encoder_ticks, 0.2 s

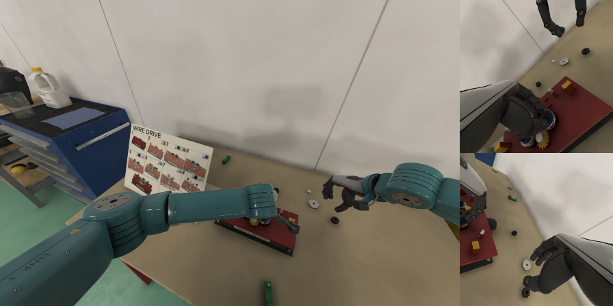R joints -1 81 -6 128 50 -59 46, 409 -370 163, 0 0 -100, 100 0 0, 32, tips 15 23 124, 24 71 125, 6 70 125. L joints 70 -6 -89 85 32 -74 65, 425 -161 107, 0 0 -100, -87 50 0, 17, tips 16 -30 124, 24 -63 125, 6 -62 125. Torso joints 382. Base. Camera 130 -9 601, 79 -9 -61, -11 -99 0
2036,2966,1985,3507,2621,1373,2573,32,15,23,124,24,71,125,6,70,125,2844,1983,1031,3017,2414,1208,2792,17,16,-30,124,24,-63,125,6,-62,125,382,0,0,2048

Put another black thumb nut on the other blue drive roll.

2038,2964,1984,3506,2621,1372,2572,32,15,23,124,24,71,125,6,70,125,2850,1998,1029,3020,2441,1254,2731,2,18,-55,115,22,-50,121,6,-50,120,382,0,0,2048
